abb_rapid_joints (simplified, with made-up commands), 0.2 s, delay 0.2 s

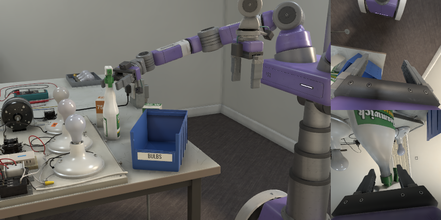R joints 47 92 72 47 -12 30 -95, 741 -253 201, 80 57 -22, -58 82 1, 60. L joints -14 30 -4 115 -27 43 32, 414 115 260, 0 0 -100, 0 100 0, 94. Torso joints 303. Camera 1054 1058 518, -35 -89 -30, -93 37 -1
T_ROB_R: MoveAbsJ [47.0,91.9,72.2,47.5,-11.6,30.2,-95.1], v10, fine, tool0;
T_ROB_R: g_MoveTo 60.0;
T_ROB_L: MoveAbsJ [-14.4,29.6,-3.7,115.0,-26.9,42.6,32.2], v10, fine, tool0;
T_ROB_L: g_MoveTo 94.0;
Set_torso [302.6];

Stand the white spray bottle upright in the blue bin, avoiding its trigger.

T_ROB_R: MoveAbsJ [46.4,92.1,72.3,46.8,-11.6,29.8,-95.1], v20, fine, tool0;
T_ROB_R: g_MoveTo 20.0;
